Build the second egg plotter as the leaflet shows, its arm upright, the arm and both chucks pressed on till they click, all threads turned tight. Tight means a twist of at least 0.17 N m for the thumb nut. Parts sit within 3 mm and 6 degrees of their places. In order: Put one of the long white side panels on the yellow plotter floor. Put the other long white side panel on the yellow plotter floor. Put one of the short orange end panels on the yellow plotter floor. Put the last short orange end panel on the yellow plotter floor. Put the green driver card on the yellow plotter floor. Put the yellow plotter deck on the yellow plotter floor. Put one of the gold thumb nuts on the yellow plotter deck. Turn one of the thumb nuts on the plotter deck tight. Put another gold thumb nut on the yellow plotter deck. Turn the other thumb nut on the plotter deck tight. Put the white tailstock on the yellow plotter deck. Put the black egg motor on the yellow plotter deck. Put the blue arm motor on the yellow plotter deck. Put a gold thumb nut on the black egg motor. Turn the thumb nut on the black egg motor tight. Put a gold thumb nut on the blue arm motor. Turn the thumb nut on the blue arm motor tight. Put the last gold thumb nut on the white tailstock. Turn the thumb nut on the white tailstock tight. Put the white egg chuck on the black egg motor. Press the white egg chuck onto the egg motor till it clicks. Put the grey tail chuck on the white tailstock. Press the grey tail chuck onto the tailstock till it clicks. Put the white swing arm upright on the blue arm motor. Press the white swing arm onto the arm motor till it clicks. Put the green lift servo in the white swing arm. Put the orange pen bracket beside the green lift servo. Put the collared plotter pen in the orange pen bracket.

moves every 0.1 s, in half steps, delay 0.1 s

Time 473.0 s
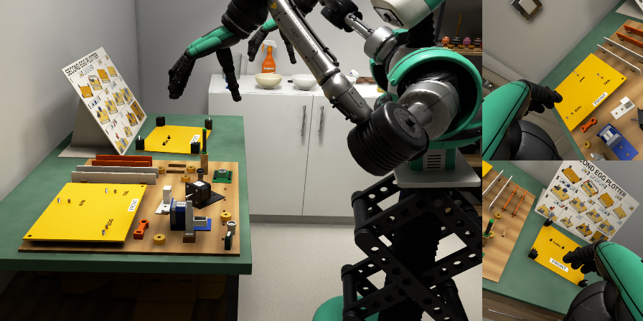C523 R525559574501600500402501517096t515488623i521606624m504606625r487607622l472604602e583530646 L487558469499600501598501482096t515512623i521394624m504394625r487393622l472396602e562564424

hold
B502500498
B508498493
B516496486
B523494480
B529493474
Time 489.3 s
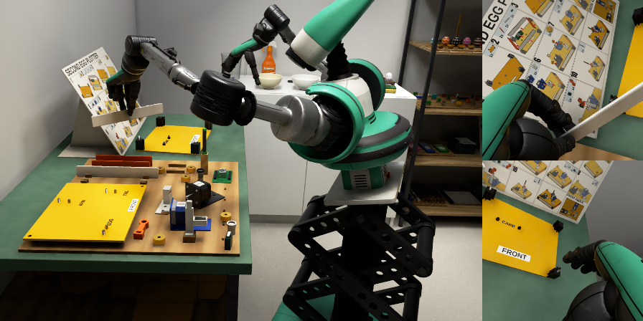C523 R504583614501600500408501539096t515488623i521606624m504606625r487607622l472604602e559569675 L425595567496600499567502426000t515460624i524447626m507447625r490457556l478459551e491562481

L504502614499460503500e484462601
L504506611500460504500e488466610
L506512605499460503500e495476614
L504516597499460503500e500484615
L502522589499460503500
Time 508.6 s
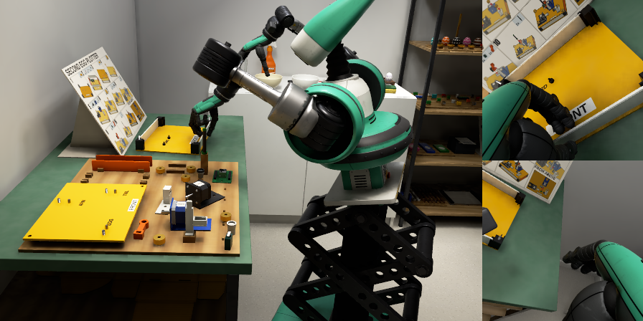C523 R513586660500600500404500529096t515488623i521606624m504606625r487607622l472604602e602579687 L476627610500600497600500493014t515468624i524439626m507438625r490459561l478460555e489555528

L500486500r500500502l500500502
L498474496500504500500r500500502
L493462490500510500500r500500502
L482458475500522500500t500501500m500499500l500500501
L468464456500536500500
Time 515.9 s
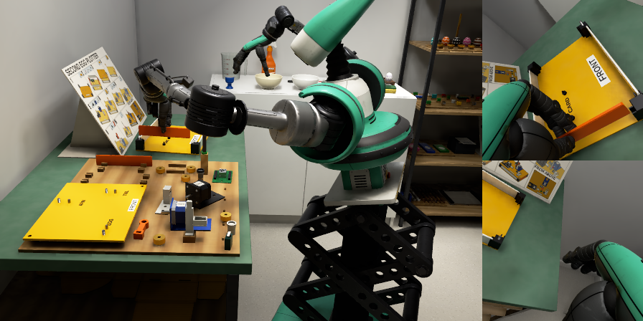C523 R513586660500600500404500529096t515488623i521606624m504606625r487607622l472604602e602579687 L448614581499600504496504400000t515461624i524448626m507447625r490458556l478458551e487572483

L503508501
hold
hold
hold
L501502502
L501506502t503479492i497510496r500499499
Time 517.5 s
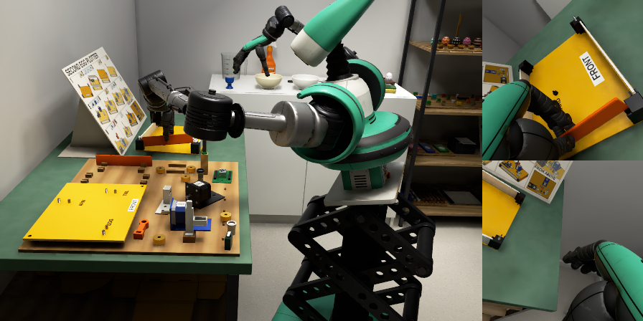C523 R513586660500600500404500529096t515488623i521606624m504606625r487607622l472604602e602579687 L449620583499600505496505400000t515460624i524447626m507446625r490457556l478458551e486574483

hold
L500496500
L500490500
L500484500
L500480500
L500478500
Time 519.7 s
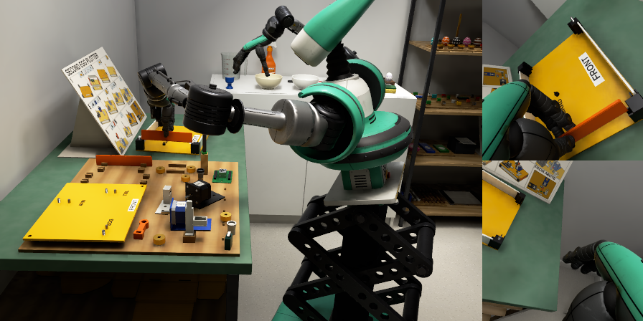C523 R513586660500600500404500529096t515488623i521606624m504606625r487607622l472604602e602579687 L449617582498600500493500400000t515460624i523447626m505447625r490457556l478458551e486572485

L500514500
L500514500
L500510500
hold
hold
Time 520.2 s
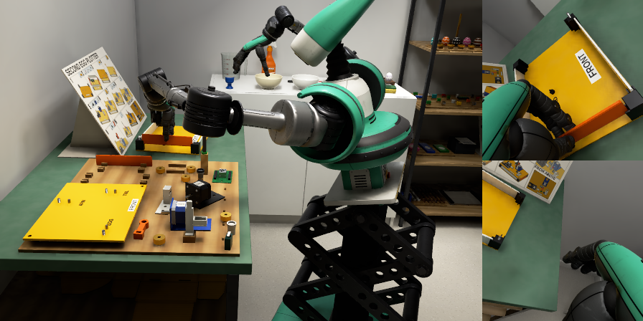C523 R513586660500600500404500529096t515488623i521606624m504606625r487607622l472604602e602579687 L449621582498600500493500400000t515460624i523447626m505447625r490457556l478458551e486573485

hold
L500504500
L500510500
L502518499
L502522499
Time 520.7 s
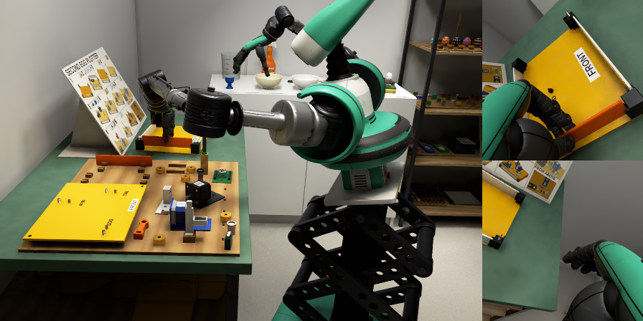C523 R513586660500600500404500529096t515488623i521606624m504606625r487607622l472604602e602579687 L449622582498600500493500400000t515461624i523448626m505447625r490457556l478458551e486573485

L502522499
L500516500503500501500
hold
L500502500500500500500
Lt502480492i498510496m500508496
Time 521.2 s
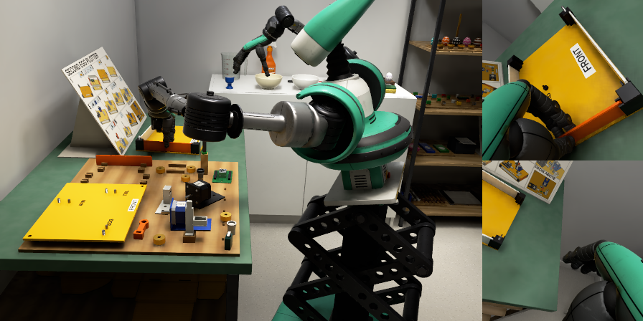C523 R513586659500600500404500529096t515488623i521606624m504606625r487607622l472604602e602579687 L449626582498600501493501400000t514461624i523448626m505447625r490457556l478458551e486575484

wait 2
Lt501490497i499505498m500504498
Lt500501500i499500500m499500500
Li499499500m500499500
Lt500501500i499498500m500498500
Lt500501500i500498500m500498500
Lt500502500i500497500m500497500
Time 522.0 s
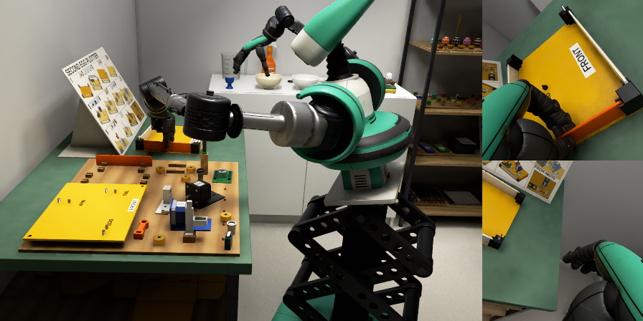C523 R513586660500600500404500529096t515488623i521606624m504606625r487607622l472604602e602579687 L449626582498600501493501400003t514463624i523446626m506445625r490457556l478458551e485575485

Lt501506500i500492500m500495500r500501504l500501503
Li500493500m500495500
Lt501503500i500495500r500502507l501502506
Lr500501504l500501503
L500494500m501499500r500500502
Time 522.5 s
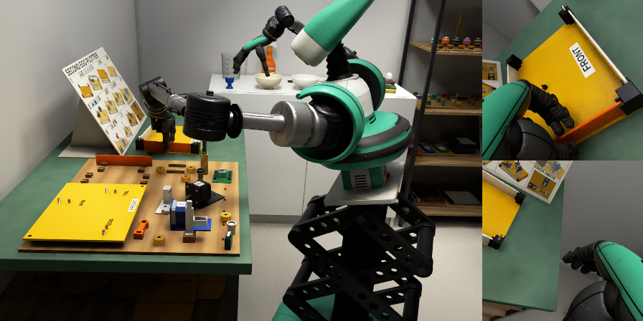C523 R513586660500600500404500529096t515488623i521606624m504606625r487607622l472604602e602579687 L449626582498600501493501400014t515468624i523438626m506439625r490459561l479460555e485575485

L500486500r500500502l500500502
L498472496
L495458491r500500502e505480497
L482452478500498500500t500501500m500499500r500500502l500500502
L467456459500496500500
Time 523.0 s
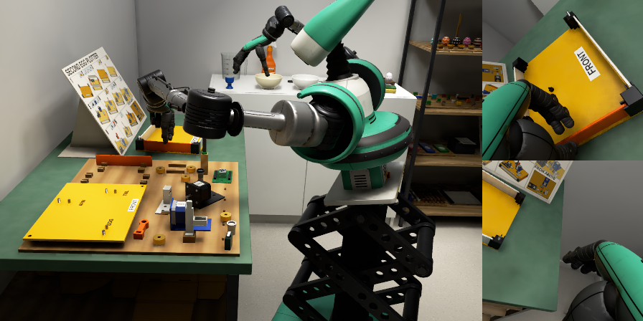C523 R513586660500600500404500529096t515488623i521606624m504606625r487607622l472604602e602579687 L448620581498600501493501400015t515468624i523438626m507439625r490459564l478460558e486574484

L449470439
L436478423501496497500r500501501l501500501
L432488414501494497500e505506484
L431494412499494498500e508506485
L438500422498496501500e504506491
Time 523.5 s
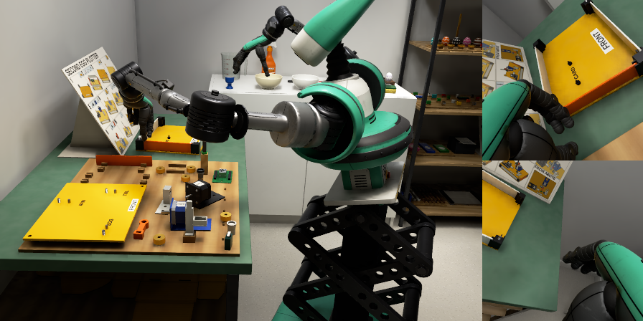C523 R513586660500600500404500529096t515488623i521606624m504606625r487607622l472604602e602579687 L434614564499600501498501400016t515469624i523438626m507438625r490460566l479461560e488574480

L447504435500496500500e499506498
L460508451500496500500
L474506468
L488506486
hold
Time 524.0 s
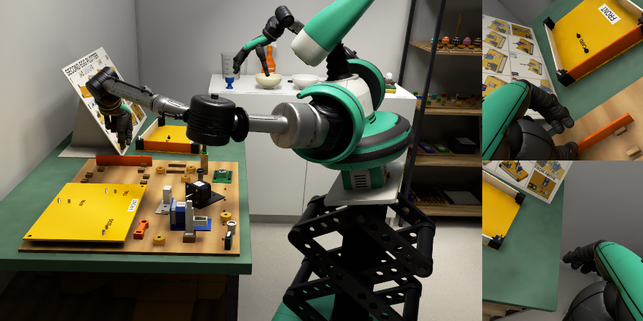C523 R513586659500600500404500529096t515488623i521606624m504606625r487607622l472604602e602579687 L423615551500600502500502400016t515469624i523438626m507438625r490460566l479461560e488575479

L500500500
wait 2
L502512499
L502526499499498498500
L502540499
L500542500
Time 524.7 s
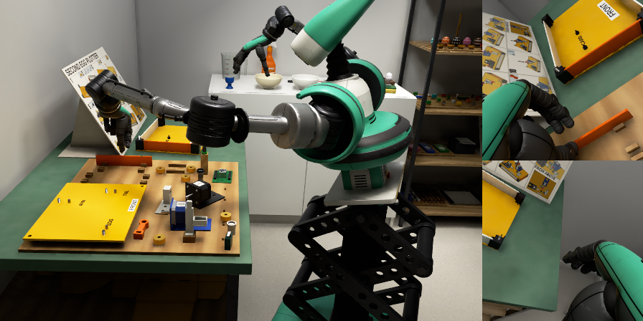C523 R513586660500600500404500529096t515488623i521606624m504606625r487607622l472604602e602579687 L423618551500600501501501400016t515469624i523438626m507438625r490460566l479461560e488576479

L500534500
L500522500
hold
hold
L500500500
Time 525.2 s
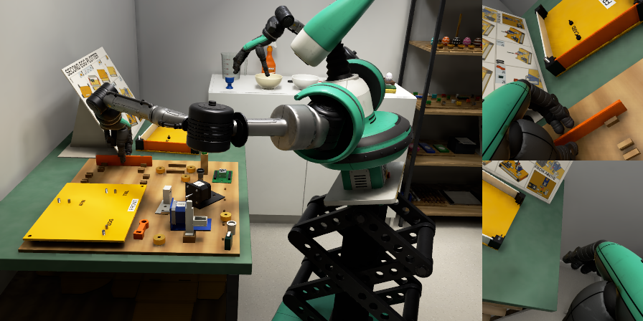C523 R513586660500600500404500529096t515488623i521606624m504606625r487607622l472604602e602579687 L423625551500600501501501400016t515469624i523438626m507438625r490460566l479461560e488579479

Lt500495500i500507499m500505500
hold
Lt500495500m500505500
Lt500495500i500505500m500505500
Lt500495500m500505500
Lt500495500i500504500m500505500
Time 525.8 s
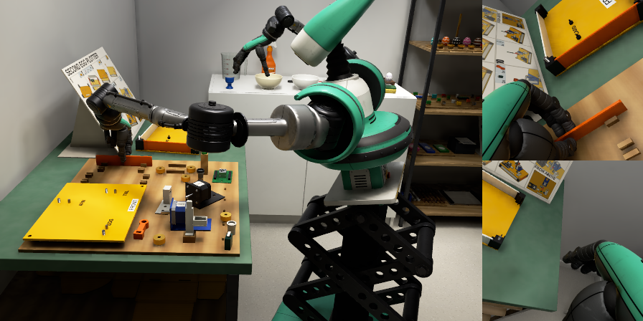C523 R513586660500600500404500529096t515488623i521606624m504606625r487607622l472604602e602579687 L423625551500600501501501400004t515464625i523445625m507443625r490460566l479461560e488579479

Lt500496498i500502499m500501499
L502500499t501488495i499505497m499504497r500499498l500500498
Lt502480492i498509496m499507495r500500497
Lt502479491i497510495m499509495l501500497
L500496500t502480492r500500497
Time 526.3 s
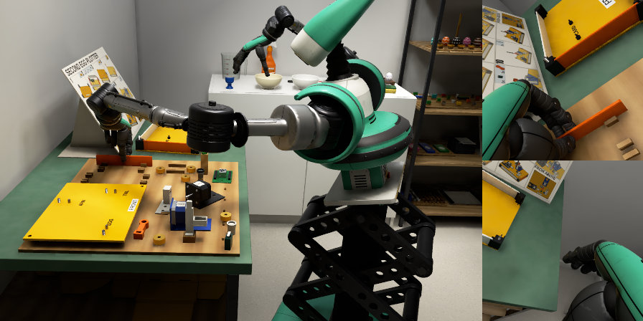C523 R513586660500600500404500529096t515488623i521606624m504606625r487607622l472604602e602579687 L423625551500600501501501400000t515461624i524447625m506446625r490460564l479460558e488579478

L500494500i497511496r500500497l501500498
L500486500r500500497l500500498
L500476500r500500497l500500498
L500470500
L501472502r500499497l500499498
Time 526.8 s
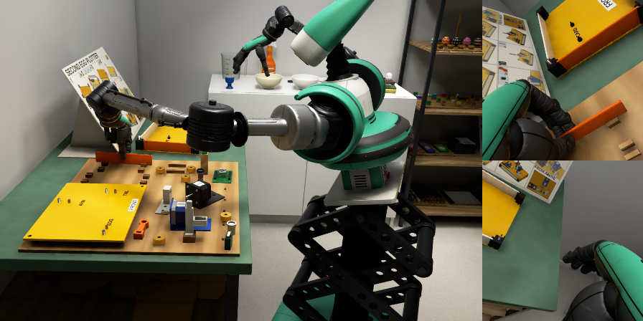C523 R513586660500600500404500529096t515488623i521606624m504606625r487607622l472604602e602579687 L423623551500600501501501400000t515460624i523447625m506446624r490460560l479460555e488578479

L500482500e503488501
L500492500
Lr499499498l500499498
hold
L502498499
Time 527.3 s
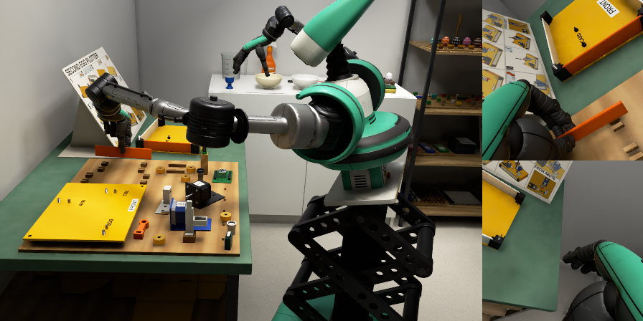C523 R513586660500600500404500529096t515488623i521606624m504606625r487607622l472604602e602579687 L423619551500600501501501400000t515460624i523447625m506446624r490459557l478459552e488576479

L502496499m499508496r500498499
L500484500
L501466502
L502436504
L505414509
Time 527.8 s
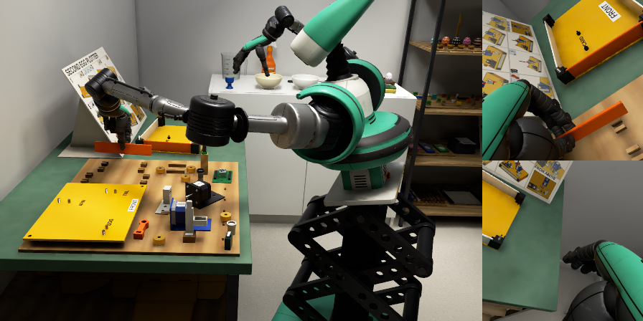C523 R513586660500600500404500529096t515488623i521606624m504606625r487607622l472604602e602579687 L423615551500600501501501400000t515460624i523447625m506446624r490457556l478459551e488576479

L507412521e498464522
L513428538500502500500
L521448561
L528466583502504499500
L533476600502504499500e490482546
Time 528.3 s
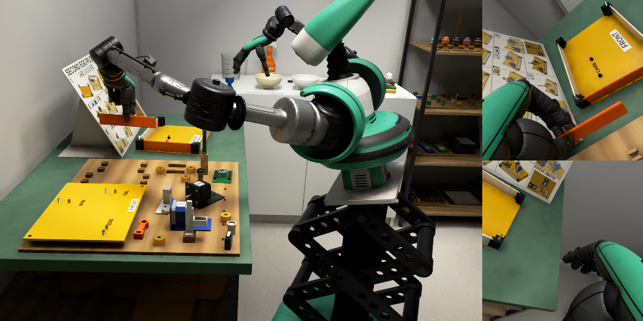C523 R513586659500600500404500529096t515488623i521606624m504606625r487607622l472604602e602579687 L426597560500600501500501400000t515460624i523447625m506446624r490457556l478459551e487569485

L537486609e487482552
L539492613502502499500e488480558
L538492614
L538496614502502499500
L538498614502502499500
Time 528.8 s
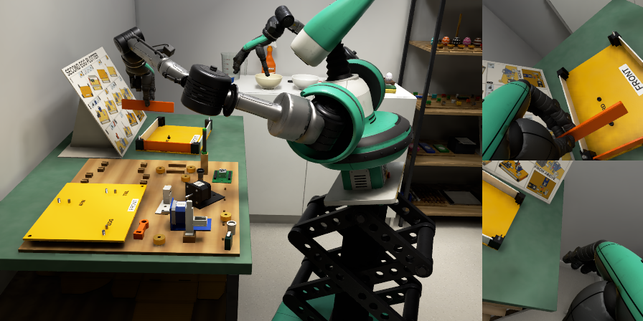C523 R513586660500600500404500529096t515488623i521606624m504606625r487607622l472604602e602579687 L436594588501600502498502400000t515460624i523447625m506446624r490457556l478459551e484564499

L538500614502504499500e496494579
L538500614e502492580
L539502613503502501500e505494586
L539504613503502501500e509496590
L537508612503502501500e517502593
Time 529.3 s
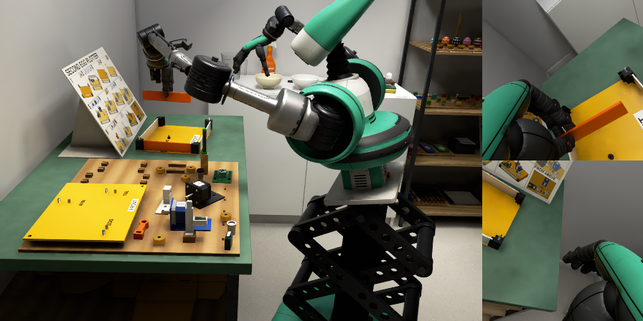C523 R513586660500600500404500529096t515488623i521606624m504606625r487607622l472604602e602579687 L446595617503600503495503400000t515460624i523447625m506446624r490457556l478459551e484563519

L536512610503502501500
L534522598504502498500
L530532582502504499500
L519548558i498512495m499508497
L512560536503502501500
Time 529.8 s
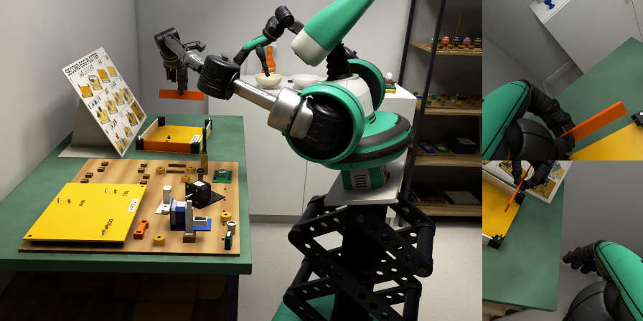C523 R513586660500600500404500529096t515488623i521606624m504606625r487607622l472604602e602579687 L454600641504600504492504400000t515460624i523447625m506446624r490457556l478459551e489566542

L504570516e492526498
L502568504
L500552500
L502532499
L502512499
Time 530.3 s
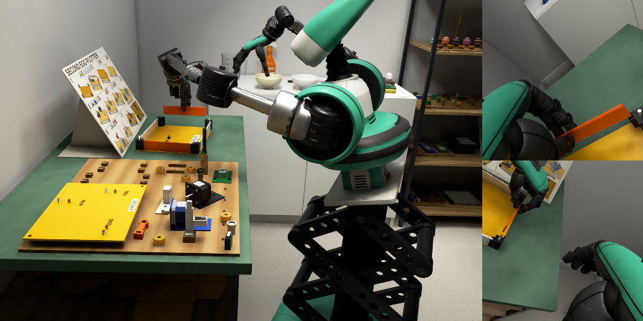C523 R513586660500600500404500529096t515488623i521606624m504606625r487607622l472604602e602579687 L455616645504600505492505400000t515460624i525448625m505446625r490457556l478459551e488573544

L502504499
hold
hold
L500502500499496498500
L500504500499494498500
L500508500499494498500
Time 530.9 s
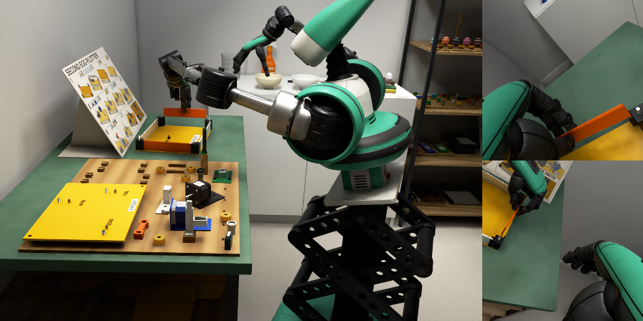C523 R513586660500600500404500529096t515488623i521606624m504606625r487607622l472604602e602579687 L456617644504600505493505400000t515460624i525448625m505446625r490457556l478459551e488574544

L499510498
L499514498
L500514500
L500518500499500498500
L500520500
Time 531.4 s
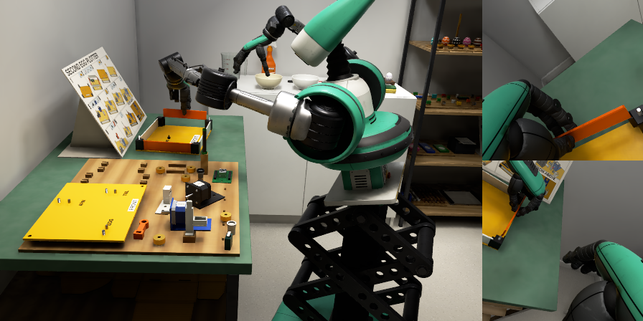C523 R513586659500600500404500529096t515488623i521606624m504606625r487607622l472604602e602579687 L456618644505600505496505400000t515460624i525448625m505446625r490457556l478459551e487574544

L499520498
Lt504481492i496512494m500509495
hold
L500520500
hold
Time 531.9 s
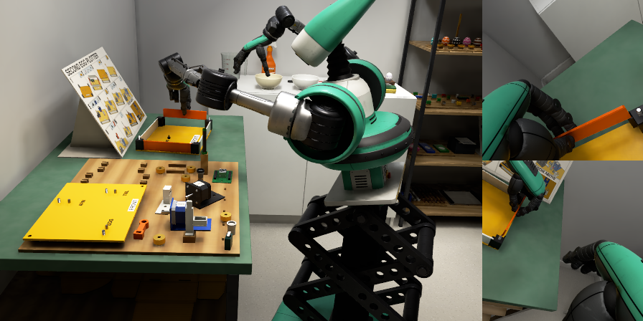C523 R514586659500600500404500529096t515488623i521606624m504606625r487607622l472604602e602579687 L456618644505600506496506400000t515460624i524449625m506446624r490457556l478459551e487575544

L500516500
L500508500
L500500500
L500494500
L500490500
hold
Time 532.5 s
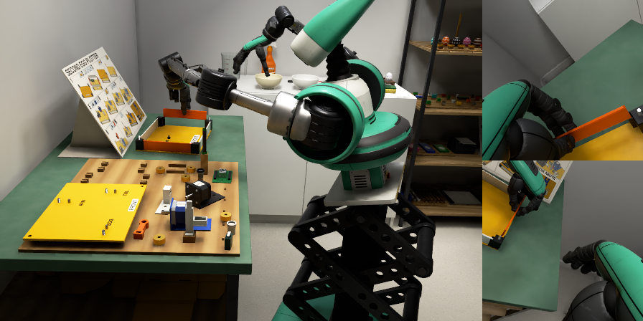C523 R513586660500600500404500529096t515488623i521606624m504606625r487607622l472604602e602579687 L455618645506600504496505400000t515461624i524448625m506446625r490457556l478459551e487574544

hold
hold
hold
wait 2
L502502499500498500500
L501504497499494503500
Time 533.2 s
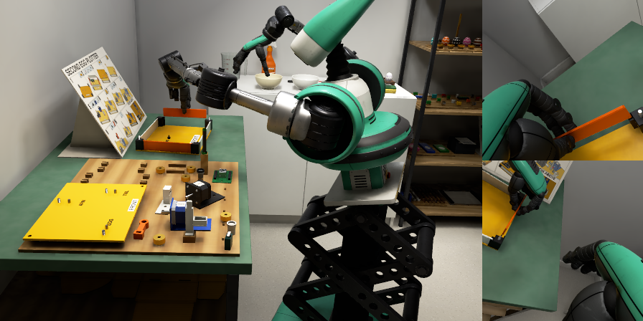C523 R513586660500600500404500529096t515488623i521606624m504606625r487607622l472604602e602579687 L455617645506600505496505400000t515461624i524448625m506446625r490457556l478459551e488574544

L499506498
L500510500
L503512501
L502512499
L500510500
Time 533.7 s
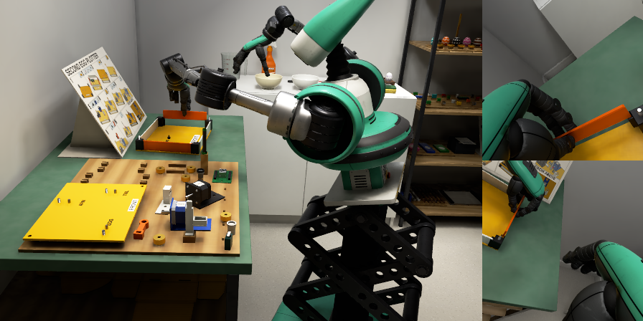C523 R513586660500600500404500529096t515488623i521606624m504606625r487607622l472604602e602579687 L456619644504600504499504400000t515461624i524448625m506446625r490457556l478459551e487574543

L500510500
hold
hold
hold
L502504499
L502510499e500496500
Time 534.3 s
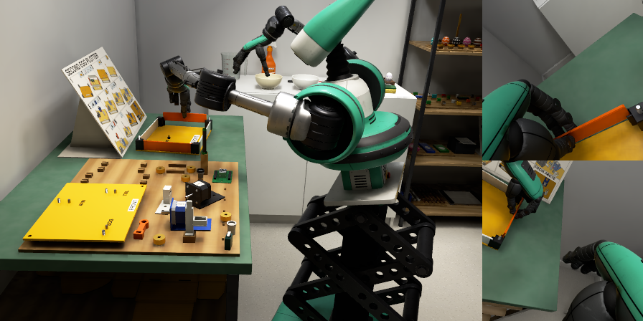C523 R513586660500600500404500529096t515488623i521606624m504606625r487607622l472604602e602579687 L455621644504600504499504400000t515461624i524448625m506446625r490457556l478459551e487575543

L500518500
L500522500
L502522499t504481493i496513494m500508496
L500516500
hold
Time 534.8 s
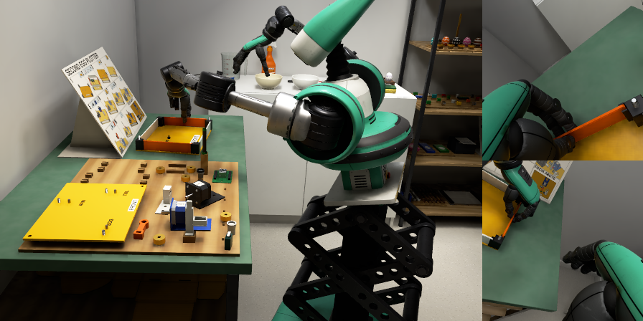C523 R513586660500600500404500529096t515488623i521606624m504606625r487607622l472604602e602579687 L456626644504600504499504400000t515461624i525449625m506446625r490457556l478459551e486576543

hold
L502502499498498501500
hold
L502502499500500500500
hold
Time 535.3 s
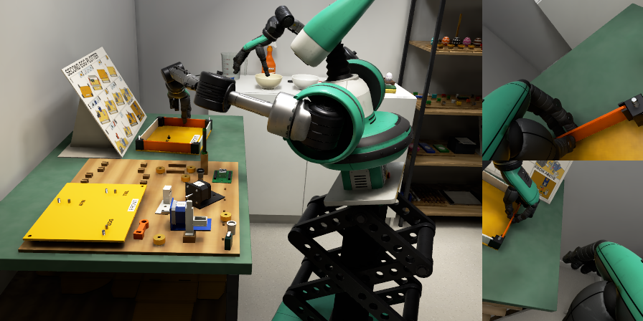C523 R513586660500600500404500529096t515488623i521606624m504606625r487607622l472604602e602579687 L455626644504600504500504400000t516461624i525449625m507446625r490457556l478459551e486576543

hold
L500502500t502490496i497507497m499504498
Lt499500500i500501500m500501500
Lt500501500i500499500m500499500
Lt500501500i501498500m500498500
Lt500502500i500498500m500497500
Lt500502500i500497500m500497500
Lt500505500i500493500m500495500r500501504l500501502
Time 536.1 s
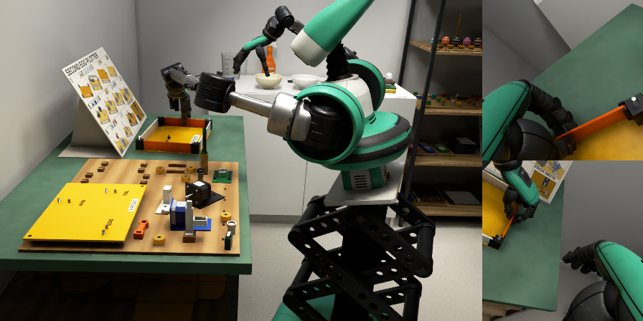C523 R513586660500600500404500529096t515488623i521606624m504606625r487607622l472604602e602579687 L455626644504600504499504400003t515464624i526446625m507444625r490457556l478459551e486576543

Lt500503500i499493500l501502505
Lr500502507l500501504
hold
L500494500r500500503l500500502
L500484500m500499500r500500502
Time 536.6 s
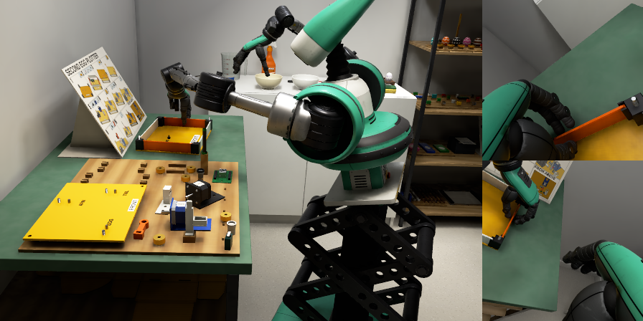C523 R513586660500600500404500529096t515488623i521606624m504606625r487607622l472604602e602579687 L455626644504600504499504400013t515467624i524439625m507439625r490459562l478460556e486576543

L500464496r500500502
L500440491l500500502
L500418479500498500500r500500502
L503406462498496501500r500501501e500446462
L505408441498496501500i499500500l501500501e495440439
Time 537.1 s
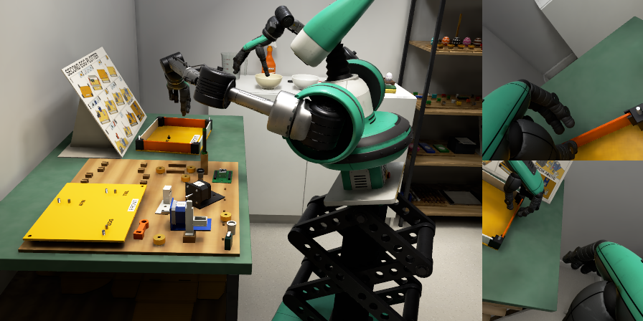C523 R513586660500600500404500529096t515488623i521606624m504606625r487607622l472604602e602579687 L455616643504600504499504400014t515467624i524439625m507438625r490459565l478460558e486572541

L507416424498496501500e495444421
L509434409498496501500e493456409
L507438401500496500500l500501501e499460396
L509452393499496498500e503472394
L510460391497496499500e507482397
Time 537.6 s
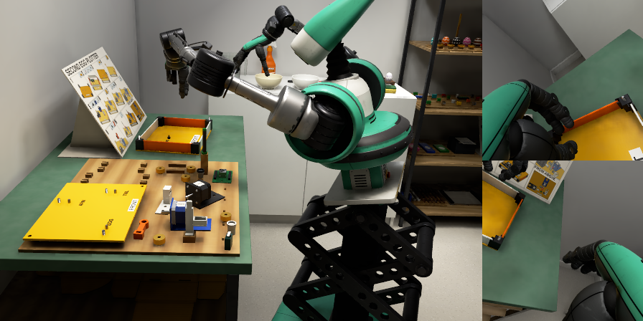C523 R513586660500600500404500529096t515488623i521606624m504606625r487607622l472604602e602579687 L457596624502600504503504400014t515467624i523439625m507438625r490460566l479461559e485559520

L510464391497496499500e515486395
L511470388497496499500e518494398
L512474385497496499500e524500399
L512480385497496499500e527508402
L512484385497496499500e530516407
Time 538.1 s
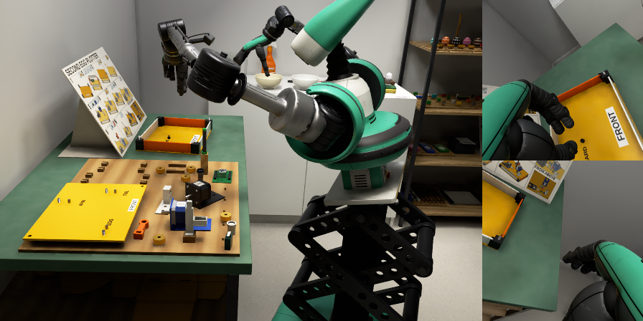C523 R513586660500600500404500529096t515488623i521606624m504606625r487607622l472604602e602579687 L459588596501600503507503400014t515467624i523439625m507438625r490460566l479461560e489556494

L509484384497496499500e535522409
L510488382497496499500e538526414
L511490383497494499500
L512494385
L510498386497496499500
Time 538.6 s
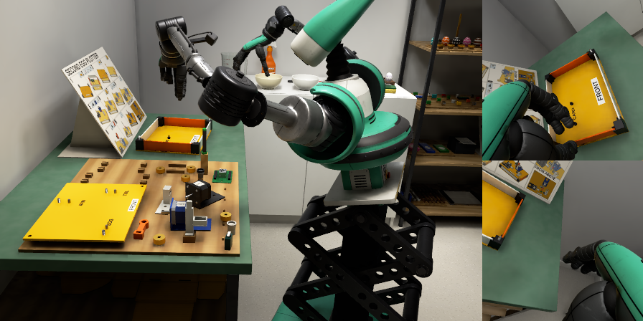C523 R513586660500600500404500529096t515488623i521606624m504606625r487607622l472604602e602579687 L461584567500600502512502401014t515467624i523439625m507438625r490460566l479461560e498561470

L508500396496496500500
L506504413496494502500
L505504436
L503504458
L502504478497498499500
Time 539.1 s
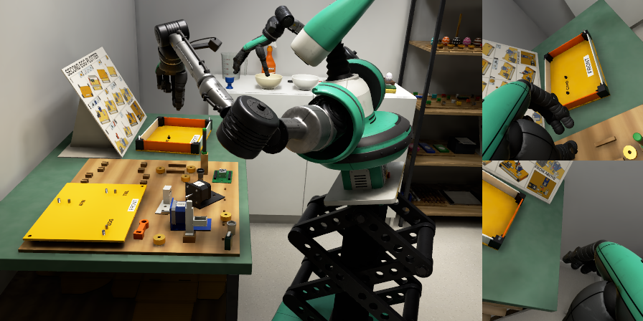C523 R513586659500600500404500529096t515488623i521606624m504606625r487607622l472604602e602579687 L463584543499600501516501401014t515467624i523439625m507438625r490460566l479461560e507572456

hold
L499500498499500498500
hold
hold
hold
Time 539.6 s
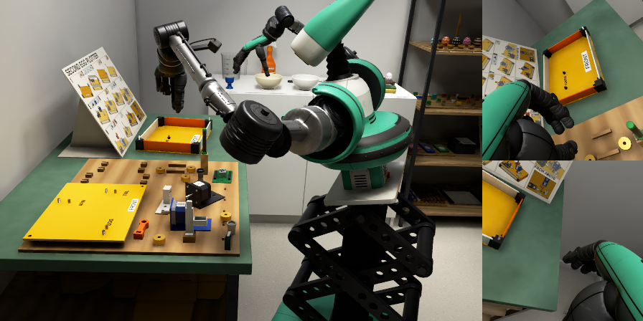C523 R513586660500600500404500529096t515488623i521606624m504606625r487607622l472604602e602579687 L463585540500600500516500401014t515467624i523439625m507438625r490460566l479461560e508573455

B498506503
B494516507
B489528512
B486537515
L502500490 B483544519
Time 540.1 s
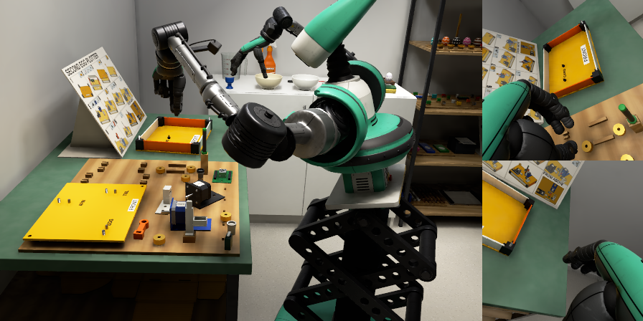C523 R510586650500600500404500527096t515488623i521606624m504606625r487607622l472604602e600579681 L463585530500600500519500402014t515467624i523439625m507438625r490460566l479461560e510573448

B482547520
B482546520
B484542518
B486535515
B490525511
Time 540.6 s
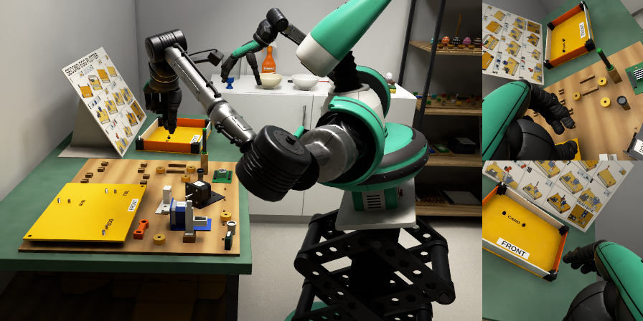C523 R504586622500600500402500521096t515488623i521606624m504606625r487607622l472604602e591579657 L465585499500600500524500403014t515467624i523439625m507438625r490460566l479461560e517573419

B495514506
B497508504
B496513505
B493525510
B491536515
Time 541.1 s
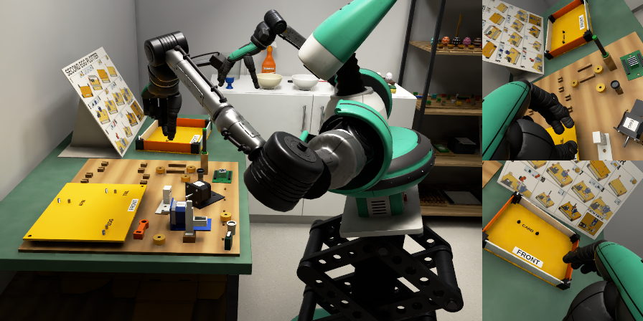C523 R502587611500600499402501518096t515488623i521606624m504606625r487607622l472604602e588579648 L466585487500600499527499404014t515467624i523439625m507438625r490460566l479461560e520573407

B488544518
B487548520
B487549520
B488545519
B489539516
